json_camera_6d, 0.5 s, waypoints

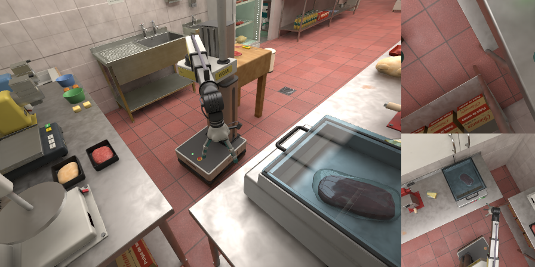R 95 81 850, 20 80 57, -37 60 -71, 142, tips 0 -82 147, 72 42 146, -71 41 147. Camera 704, -11 -75 -66
{"arm": {"position": [0.095, 0.081, 0.850], "rotation": [0.906, 0.076, -0.416, -0.374, 0.600, -0.707], "gripper": 0.142, "thumb": [0.000, -0.082, 0.147], "index": [0.072, 0.042, 0.146], "middle": [-0.071, 0.041, 0.147]}}

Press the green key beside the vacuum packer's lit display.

{"done": true}
